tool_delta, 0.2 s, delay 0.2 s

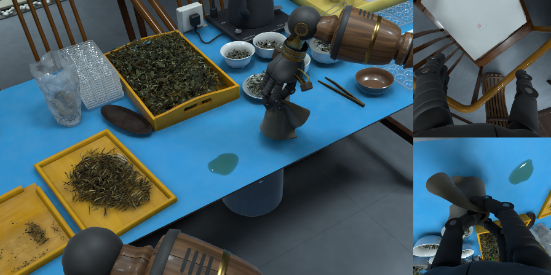R 117 790 1029, -28 96 2, -84 -23 -49, 0, tips 0 -2 143, 23 -11 139, 0 15 149, -23 -11 139. L -173 733 360, 0 100 0, 25 0 97, 126, tips 0 76 145, 23 -74 147, 0 -74 147, -23 -74 147. Camera 908, -5 66 75, 100 7 0

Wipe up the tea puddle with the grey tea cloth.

R512589524493503501500t500526481i500499499m500471488r500498499 L500500500
